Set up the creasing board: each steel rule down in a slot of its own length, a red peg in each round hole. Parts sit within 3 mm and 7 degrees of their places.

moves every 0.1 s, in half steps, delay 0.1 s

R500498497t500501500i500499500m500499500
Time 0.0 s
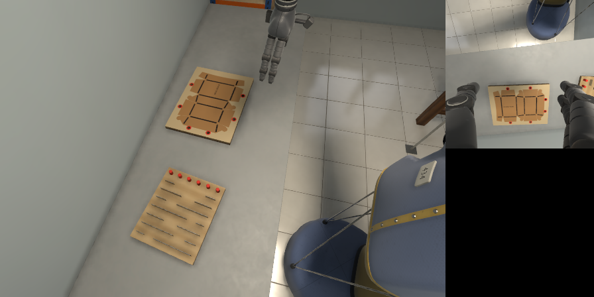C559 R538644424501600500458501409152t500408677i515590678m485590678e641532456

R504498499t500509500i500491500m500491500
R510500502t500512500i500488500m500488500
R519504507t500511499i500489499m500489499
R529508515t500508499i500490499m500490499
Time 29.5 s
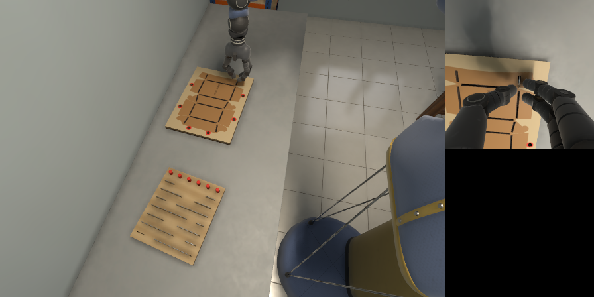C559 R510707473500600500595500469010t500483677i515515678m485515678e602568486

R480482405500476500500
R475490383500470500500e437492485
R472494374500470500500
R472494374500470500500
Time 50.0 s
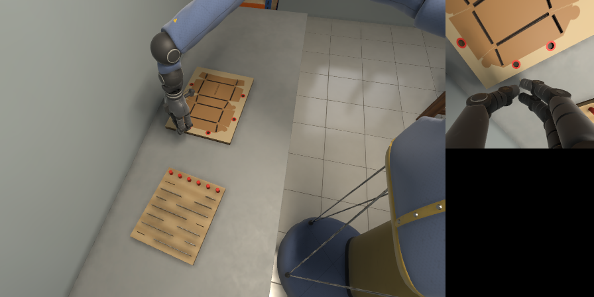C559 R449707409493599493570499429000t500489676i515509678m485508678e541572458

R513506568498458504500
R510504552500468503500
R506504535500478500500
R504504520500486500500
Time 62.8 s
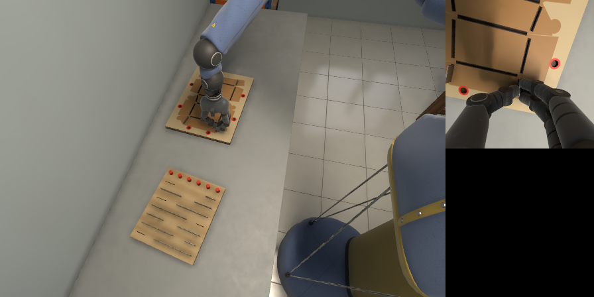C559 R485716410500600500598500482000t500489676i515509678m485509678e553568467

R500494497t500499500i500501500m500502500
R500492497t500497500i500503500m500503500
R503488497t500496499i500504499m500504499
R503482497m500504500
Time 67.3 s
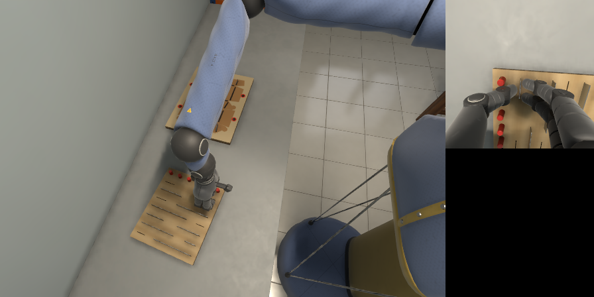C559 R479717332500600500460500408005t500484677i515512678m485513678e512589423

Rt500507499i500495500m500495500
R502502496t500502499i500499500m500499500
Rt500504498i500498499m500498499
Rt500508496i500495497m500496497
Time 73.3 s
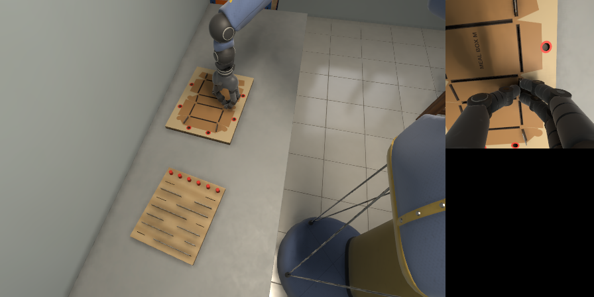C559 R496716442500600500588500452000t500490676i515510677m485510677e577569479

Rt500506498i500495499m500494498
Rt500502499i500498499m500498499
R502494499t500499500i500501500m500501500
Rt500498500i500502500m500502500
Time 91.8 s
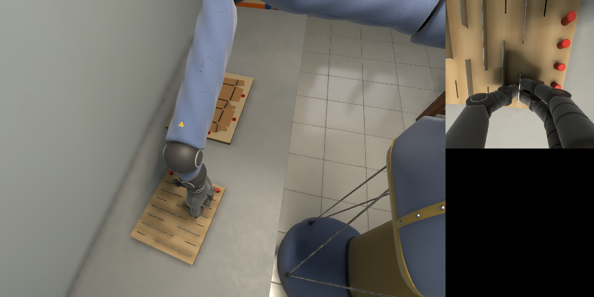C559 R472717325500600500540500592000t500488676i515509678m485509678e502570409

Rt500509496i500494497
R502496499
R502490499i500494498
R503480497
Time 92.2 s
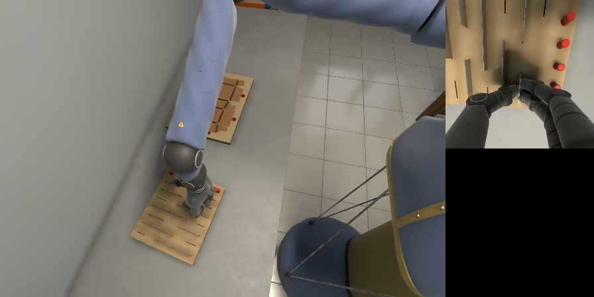C559 R472717325500600500540500592000t500489676i515509677m485509677e502570409

R503472497
R503468503500502500500
R504466515500506500500
R507468533500514500500e518480534
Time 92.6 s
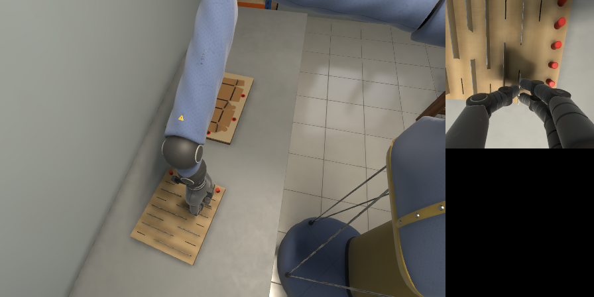C559 R473710326500600500542500591000t500489676i515509678m485509677e504566412

R509474555499524498500e529482554
R516482581500534497500
R519488604500544497500
R521492618497552497500
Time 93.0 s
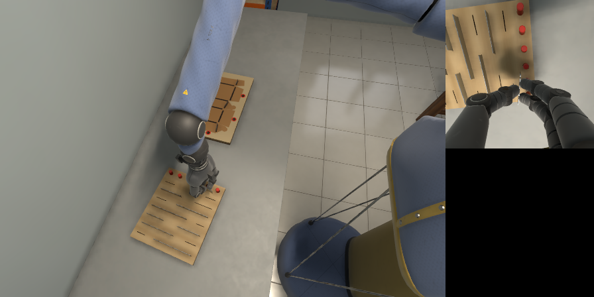C559 R476706344501600500564500577000t500489676i515509678m485509677e513563427

R522494623496554498500e583504608
R522498623499552498500
R522498620499552498500
R522498620499554498500
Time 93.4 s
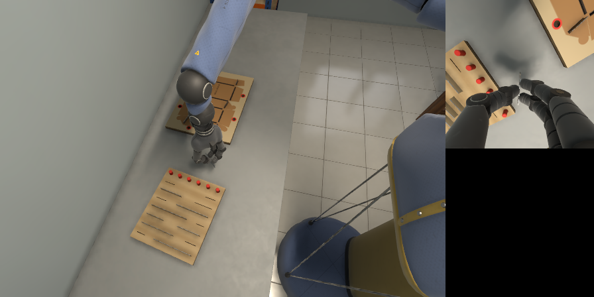C559 R481706372502600496589500545000t500489676i515509678m485509677e532564450

R522496623499554498500e595506579
R522500623499552498500e593504573
R524500621499552498500e596510568
R520500617498550501500e590508557
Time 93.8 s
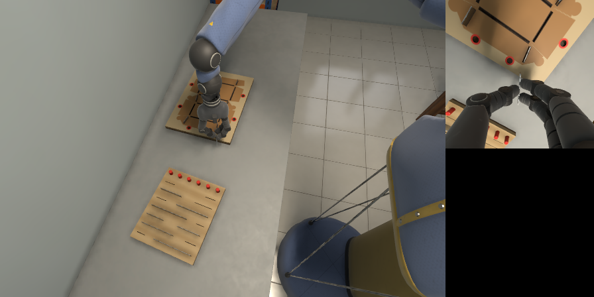C559 R485706400500600494600500505000t500489676i515509678m485509677e554565467

R522508607500546500500e584516550
R515504592500540500500e568508540
R517512572500532500500e553516526
R508504550500522500500e537508519
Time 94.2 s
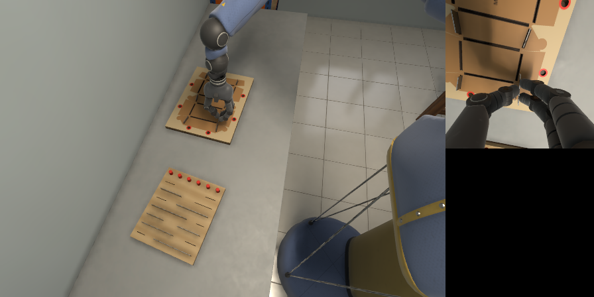C559 R490708422498600493596500474000t500489676i515509678m485509677e570567476

R506506532500514500500e520508512
R503500516501508502500e512504508
R501498504501504502500
R504500499
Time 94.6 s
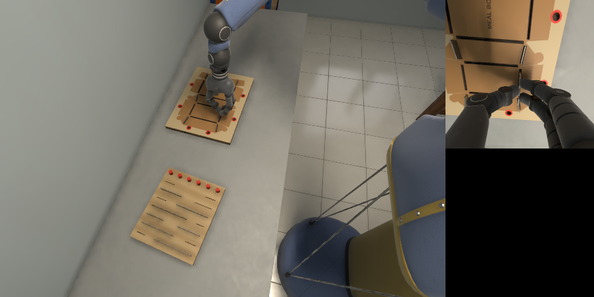C559 R490710427497600493594500466000t500489676i515509678m485509677e573568477

hold
hold
R500506497
R499514496
R500514497
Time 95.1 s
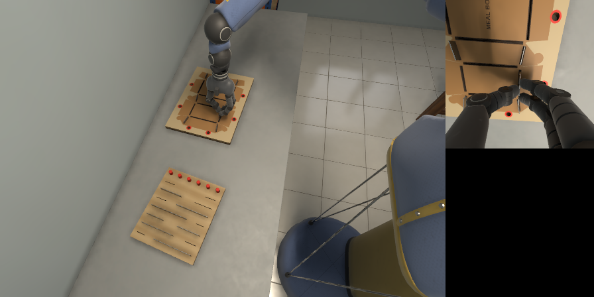C559 R490711427498600493594500466000t500489676i515509678m485509677e573569477

R500510497
R502506499
R502502499
R503500500
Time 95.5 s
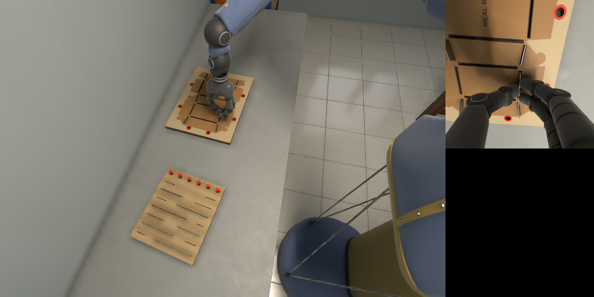C559 R490714427498600493594500466000t500489676i515509678m485509677e572570477

hold
R502500499504500499500
R499502496507500496500i500493497m500494498
R499506493509500498500
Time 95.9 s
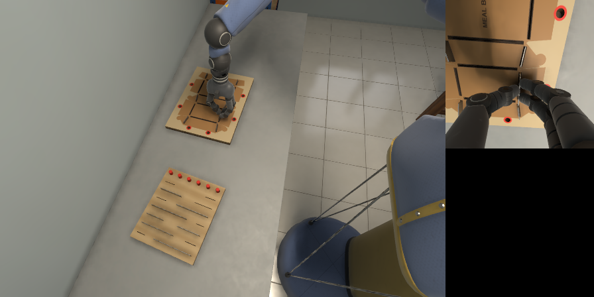C559 R490715427498600495594500466000t500489676i515509678m485509677e570571476

R500506494509500498500
R502502496506500498500
hold
hold
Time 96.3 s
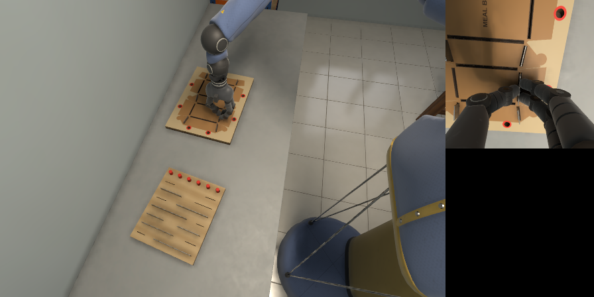C559 R490716426500600500594500466000t500489676i515509677m485509678e567571474

hold
Rt500504498i500496498m500497499
Rt500501500i500499500m500499500
R500494497t500498500i500502500m500502500
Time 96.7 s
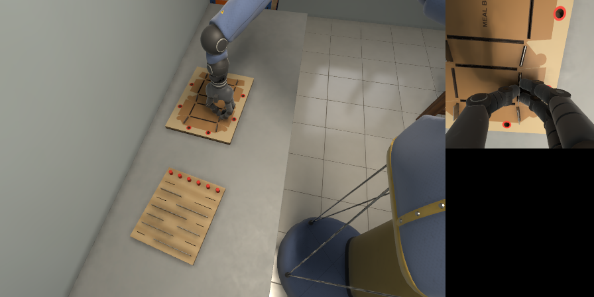C559 R490716426500600500594500466000t500488676i515509677m485509678e567571474

R500492497t500497500i500503500m500503500
R503488497t500496500i500504500m500504500
R503482497t500497500i500504500m500505500
R502474499i500504500
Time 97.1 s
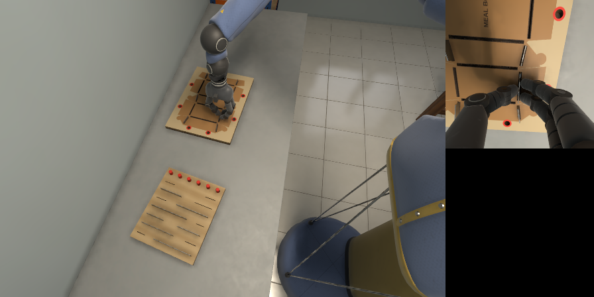C559 R490715426500600500594500466005t500485677i515512678m485512678e567570475

R500470497t500499500e501484502
R495466488500496500500
R489466475500492500500t500499500m500501500
R482472457502486499500
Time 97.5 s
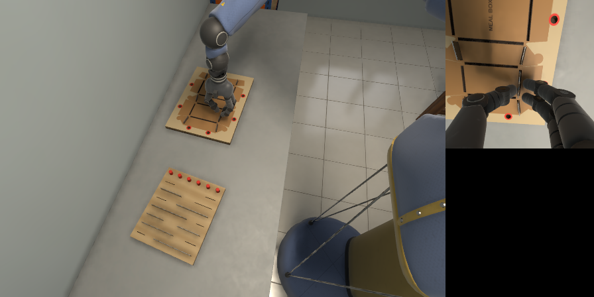C559 R489708425500600500595500468010t500483677i515515678m485515678e567566474

R471476441502478499500
R457482418500468500500e428490458
R448488400500462500500e411492444
R443494391500458500500e409500438
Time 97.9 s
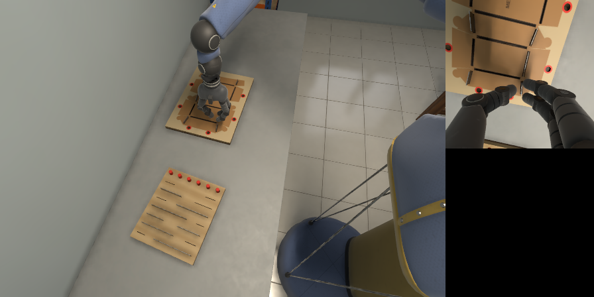C559 R481704410500600500599500488011t500483677i515515678m485516678e551563465

R444498390500458500500e409502433
R445496392501458502500e412498430
R445494392501458502500e414500423
R445498392500458500500e418506418
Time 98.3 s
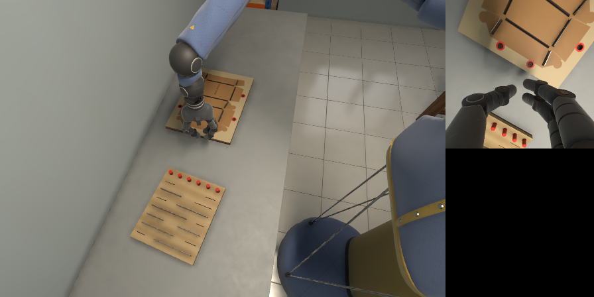C559 R468704386500600500598500521011t500483677i515515678m485516678e531562448

R444498393500460500500e425504420
R443492391498460501500e429500416
R445498392498458501500e431500409
R447498393501458502500
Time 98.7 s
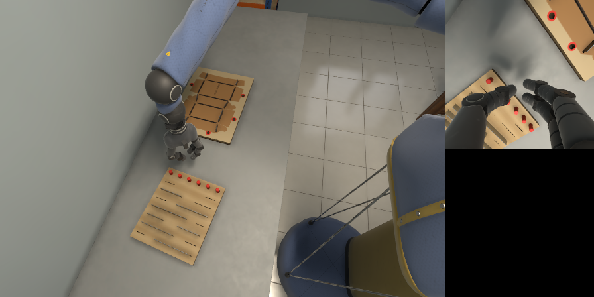C559 R455704362501600500586499551011t500483677i515515678m485516678e514562428

R443494391501460502500
R444502390500460500500
R445506395498460501500
R448510400500460503500e455510397
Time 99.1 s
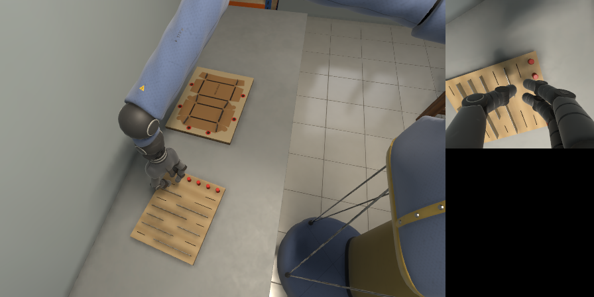C559 R442705338501600500566499575011t500483677i515515678m485516678e501563405

R454516408500464503500e461510397
R462518424500472503500
R472518445498480501500
R482516463498486501500
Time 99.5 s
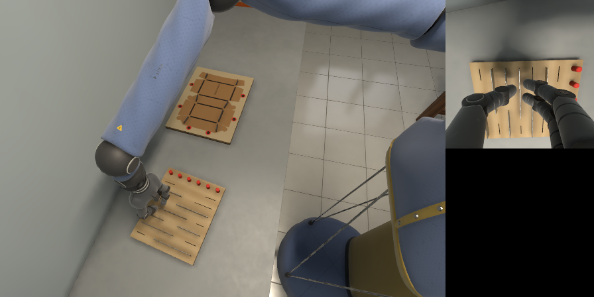C559 R432709320500600500545500589011t500483677i515515678m485516678e494565386

R491512476501490502500
R497506487
hold
hold
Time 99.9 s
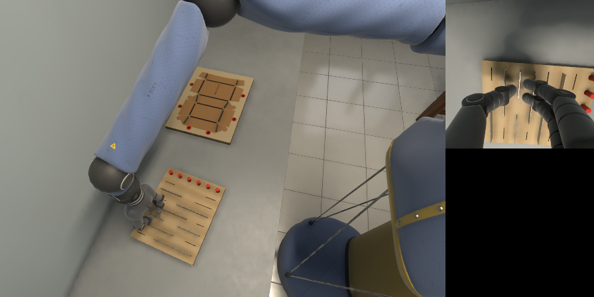C559 R429712315500600501540499592011t500483677i515515678m485516678e493567382

hold
R502512499
R502524499498500501500
R502524499
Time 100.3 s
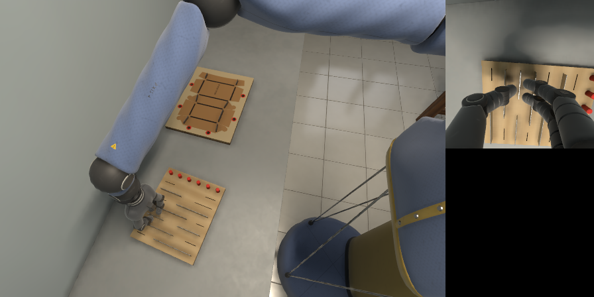C559 R429714315500600500540500592011t500483677i515515678m485516678e493569382

R502516499
R503510497
R503504497
R500500497
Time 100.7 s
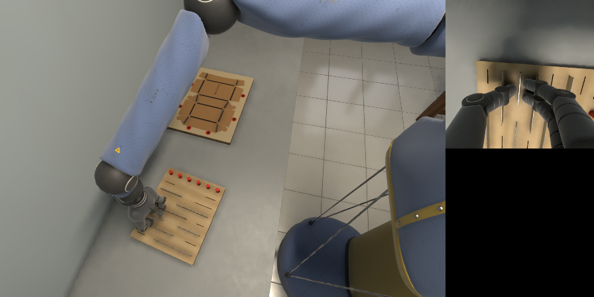C559 R429717316500600500540500592010t500483676i515515678m485516678e493571382

hold
hold
Rt500503500i500497500m500497500
Rt500504500i500496500m500496500
Rt500504500m500495500
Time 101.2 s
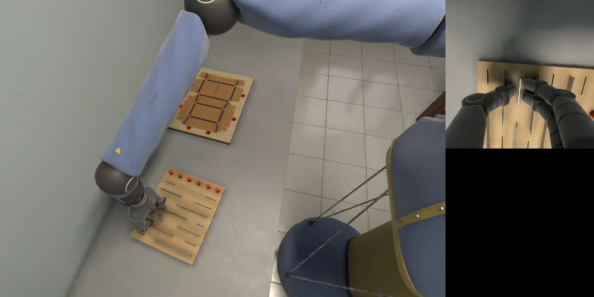C559 R429717315500600500540501592008t500484676i515514678m485515678e493571382

Rt500505500i500496500m500495500
R503500500t500505500i500496500m500495500
Rt500505500i500496500m500495500
Rt500502499i500499500m500499499
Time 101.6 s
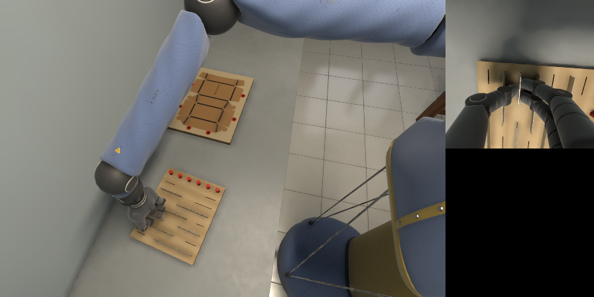C559 R429717315499600499540501592000t500487677i515510678m485510678e493571382

Rt500505497i500498498m500497498
Rt500509496i500495498m500494497
Rt500510496i500494497m500493497
R503498500
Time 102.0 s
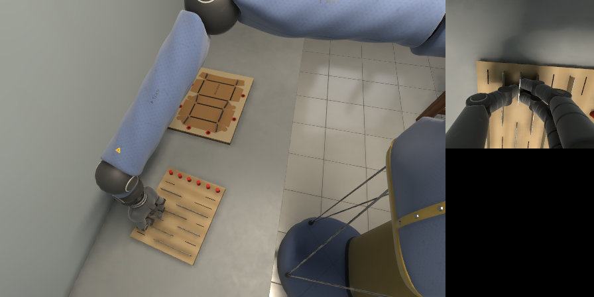C559 R429718315499600499540501592000t500489676i515510677m485509678e493571382

R503492500m500493497
R502484499
R500476497
R503470500
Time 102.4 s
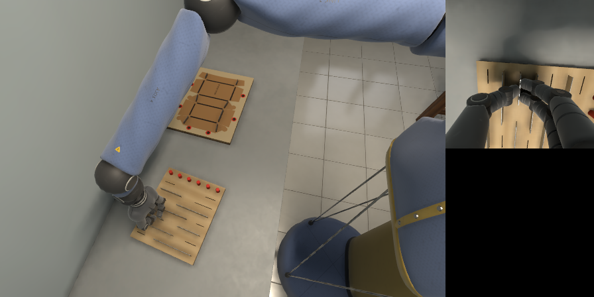C559 R429716316499600500540501592000t500489676i515510677m485509678e493569383

R505466509502504499500
R508466522500510497500
R512470542499516498500
R516478562499522498500
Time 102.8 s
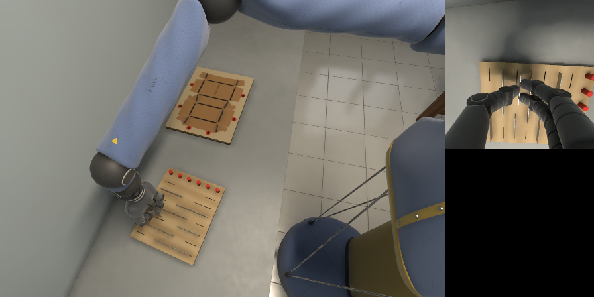C559 R430709320500600500545500590000t500489676i515510677m485509678e495565389

R521486587499530498500
R525490607499538498500
R527494616499542498500e541502596
R528496615500542497500
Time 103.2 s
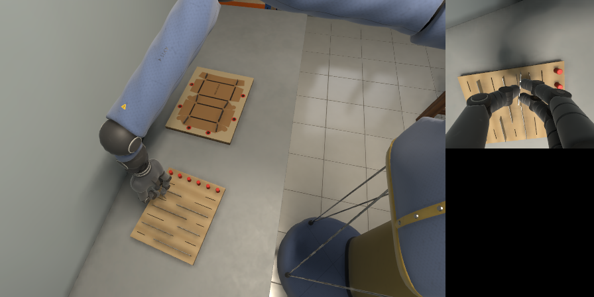C559 R435706341500600499566501576000t500489676i515510677m485509678e503564410

R527496613500540497500
R527498613499540498500
R528498615499542498500
R527498616499542498500
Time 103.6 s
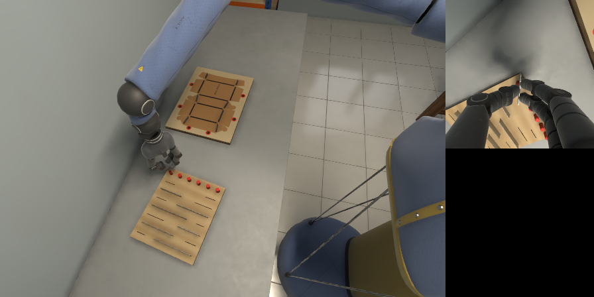C559 R441706367501600497586500551000t500489676i515510677m485509678e515566431

R526498614497542500500
R528496615499540498500e561508572
R528496615499540498500e559504568
R527496613497542500500e564506564
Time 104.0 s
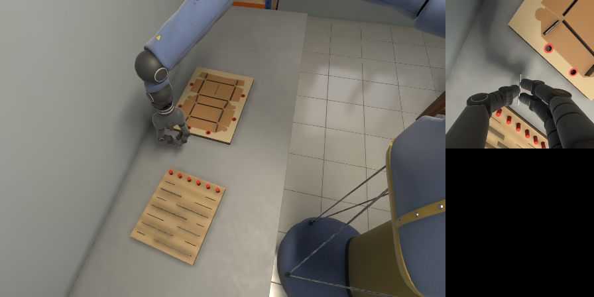C559 R447706393501600495598500521000t500489676i515510677m485509678e530567448

R528500615497542500500
R527502613499540498500
R525504607500538500500
R521504597500534500500
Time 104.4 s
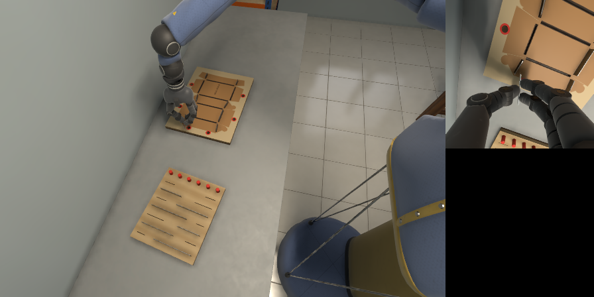C559 R453707419499600493599500489000t500489676i515510677m485509678e545569461

R519506575500528500500
R515506558500522500500e527510517
R511504538501514502500e515508511
R507502523501508502500e508508506
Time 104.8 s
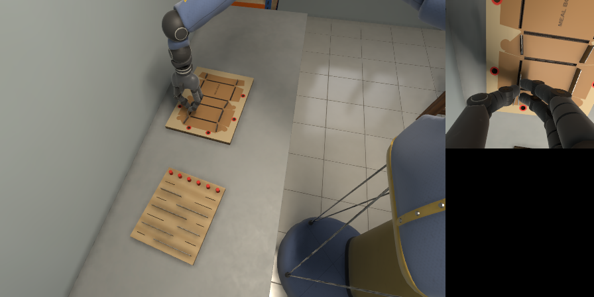C559 R457709436498600493595500469000t500489676i515510677m485509678e552571466

R503500510500504500500e500508500
R501498502500502500500e496508498
Re492502496
hold
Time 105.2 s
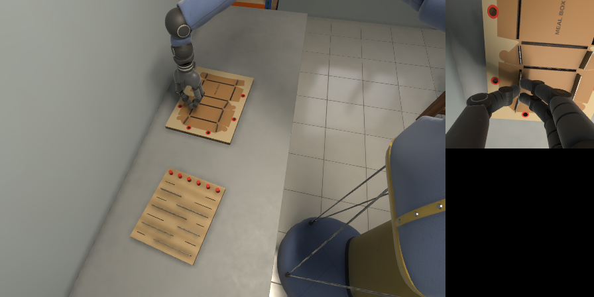C559 R458710438497600493594500467000t500489676i515510677m485509678e553571466

hold
R502506496
R502516496
R500516497
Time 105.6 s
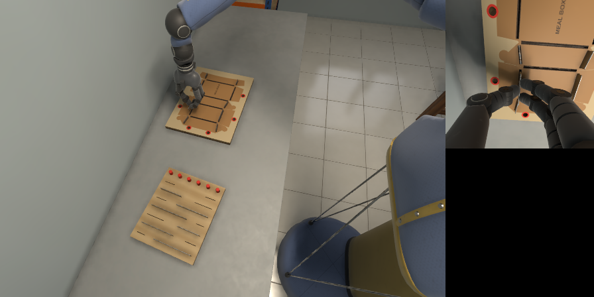C559 R458711438498600493594500467000t500489676i515510677m485509678e552572466

R500510497
R503506497
R503504497
R503500500
